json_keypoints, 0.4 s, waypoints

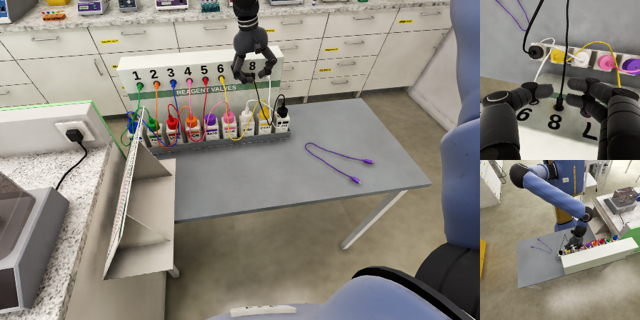R 853 -269 1058, -1 -17 -98, 4 98 -17, 20, tips 0 -22 159, 15 21 160, -15 21 160. Base. Camera 133 -25 1506, 62 -16 -77, -25 -97 0
{"arm": {"points": [853.7, -248.5, 1175.7, 852.1, -289.2, 1061.1, 853.6, -249.6, 1054.1], "thumb": [0.0, -22.0, 158.8], "index": [15.2, 20.9, 160.1], "middle": [-15.2, 20.6, 160.2]}, "base": [0.0, 0.0, 0.000]}

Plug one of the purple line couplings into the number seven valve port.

{"arm": {"points": [817.9, -291.3, 1186.9, 808.3, -327.5, 1071.1, 817.3, -289.0, 1065.3], "thumb": [0.0, -21.9, 158.8], "index": [15.2, 21.0, 160.3], "middle": [-15.2, 20.9, 160.2]}}
